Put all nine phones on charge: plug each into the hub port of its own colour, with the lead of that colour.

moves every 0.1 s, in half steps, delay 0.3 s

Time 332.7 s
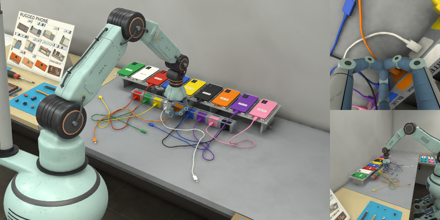C532 R512750642498600498556503583001t500489631i508500633m494500634e468630595

Ri492501496
hold
R505498506
hold
hold
R501498501
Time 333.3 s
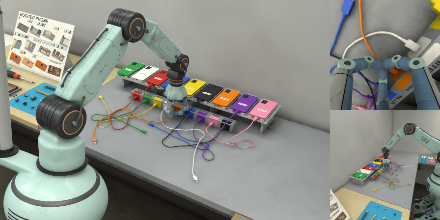C532 R512750643498600498556503583002t500488632i508498633m494499633e468631595

R499498499m507499496
R500498497t500501500i496501497m504501497
Rt500499500i501504498m498504498
Rt500497501i505506499m494507499
Ri505506499m494507499
Rt500497502i504506500m495506500
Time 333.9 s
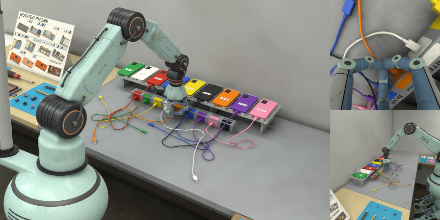C532 R512749642498600498556503583002t500488632i508500634m493500634e468630595

Ri502506500
Ri501506500m499501500
Ri500505501
Rt500501499m501499500
hold
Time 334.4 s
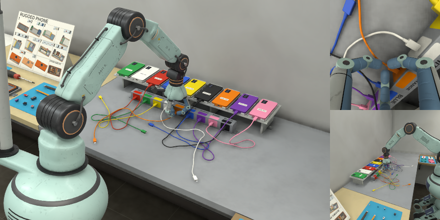C532 R512749642498600498556503583014t500485633i514506632m487508632e468630595

Ri499504501
R501494501
R500486500i498504501
R496480498501492501500i498503501
R490474493501482501500i498499500
R484458485500468500500i500497499
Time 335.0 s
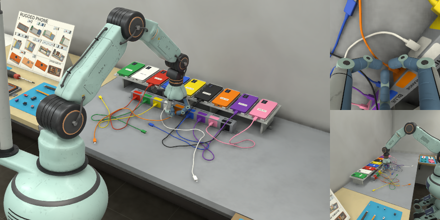C532 R512748642498600498556503583014t500486632i514509633m488507632e468630595

R478444479500454500500t500498500i501498499m498501500
R474436478503440500500
R470440476503432500500
R461452476500430500500
R451468477500430500500
